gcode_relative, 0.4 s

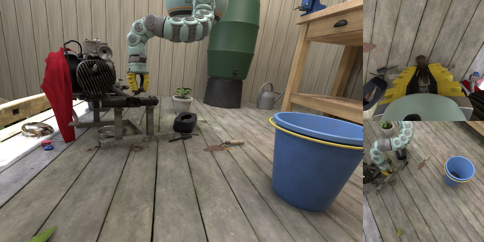R 368 -248 290, 19 11 -98, 48 -88 0, 13. Camera 1155 -158 403, -95 12 -29, 9 99 9

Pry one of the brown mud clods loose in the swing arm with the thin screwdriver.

G91 G1 X1.1 Y0.4 Z5.8 A0.0 B0.0 C0.0 S6.7
